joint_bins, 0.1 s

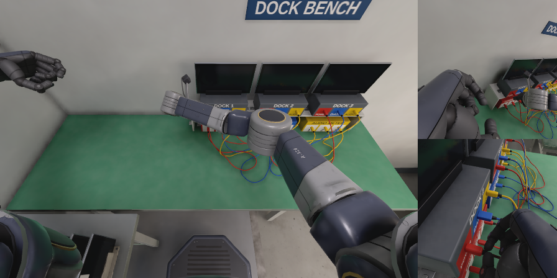R joints -18 73 -85 37 35 -98 162, 624 4 949, 51 1 -86, -7 -100 -5, 0, tips 15 38 106, 19 54 109, 6 45 62, -10 42 56, -22 42 51. L joints 67 72 -35 61 107 -103 8, 480 386 1226, -16 -82 -56, -98 19 1, 12, tips 18 -28 107, 17 -66 108, 6 -43 74, -10 -40 66, -21 -39 59. Torso joints 644. Base. Head 0 54. Camera 107 3 1495, 59 0 -81, 0 -100 0

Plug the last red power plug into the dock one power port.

129 128 127 130 128 127 128 8 128 127 128 128 129 128 128 128 128 128 128 128 128 128 128 128 128 128 128 128 128 128 31 128 128 128 128 128 128 128 128 128 128 128 128 128 128 128 128 128 128 128 128 128
